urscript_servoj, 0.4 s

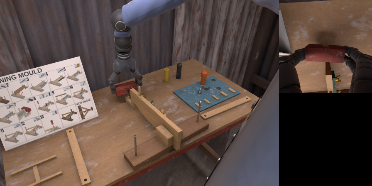R joints 96 28 -125 77 -58 9 -117, 914 -248 912, 6 -1 -100, -20 -98 0, 104, tips 0 -65 177, 15 61 178, -15 61 178. Torso joints 832. Base. Camera 58 247 1593, 67 -45 -59, -58 -82 -3
servoj([1.6839, 0.4802, -2.1805, 1.3502, -1.0145, 0.1551, -2.0350])
rq_move(81)
set_thumb([0.000, -0.065, 0.177])
set_index([0.015, 0.061, 0.178])
set_middle([-0.015, 0.061, 0.178])
set_torso([0.832])
set_base([0.000, 0.000, 0.0000])

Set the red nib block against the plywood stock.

servoj([1.6963, 0.5078, -2.2070, 1.4306, -0.9855, 0.1299, -2.1608])
rq_move(106)
set_thumb([0.000, -0.036, 0.175])
set_index([0.015, 0.036, 0.177])
set_middle([-0.015, 0.037, 0.177])
set_base([0.000, 0.000, -0.0001])
